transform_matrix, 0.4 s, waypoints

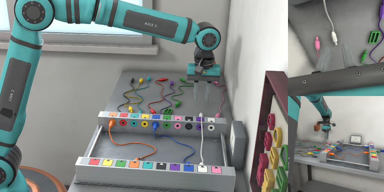R 782 145 78, 0 0 -100, -100 0 0, 27. Camera 710 -1122 651, -10 91 -41, 99 11 0
matrix: -0.002 -1.000 0.000 0.782 -1.000 0.002 0.001 0.145 -0.001 0.000 -1.000 0.078; gripper: 0.027

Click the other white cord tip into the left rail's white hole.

matrix: 0.017 -1.000 -0.003 0.785 -1.000 -0.017 0.000 0.135 0.000 0.003 -1.000 0.014
